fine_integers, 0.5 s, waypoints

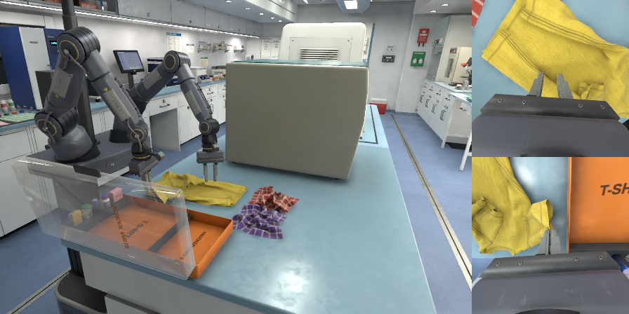R 384 -123 82, 0 11 -99, 0 -99 -11, 2. L 544 90 54, 10 -17 -98, -80 -60 2, 27. Base. Camera 1073 -946 579, -35 87 -34, 93 38 2
38384,-12341,8208,-30347,34,-9,174,54428,8965,5385,27083,-13400,2554,2691,0,0,0

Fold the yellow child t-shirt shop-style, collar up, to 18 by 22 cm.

38375,-12351,8209,-30345,33,-5,213,57971,10184,2076,27154,-13447,2986,2691,13,5,0
